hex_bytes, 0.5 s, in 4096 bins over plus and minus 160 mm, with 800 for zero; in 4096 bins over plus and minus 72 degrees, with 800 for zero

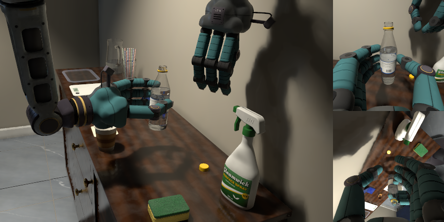R 168 241 825, 0 100 0, -54 0 -84, 40, tips 0 -35 232, 37 32 234, 0 33 235, -37 33 235. L -7 337 895, 83 2 56, 56 4 -83, 51, tips 0 41 231, 37 -37 234, 0 -39 234, -37 -38 234. Camera 548, 2 39 92, 100 -6 0

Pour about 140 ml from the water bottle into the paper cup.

8007FC804800800800CCE8008008008008008008008008008008008008A22EB56A7697E98E9D22800800800800800800800800800800800800
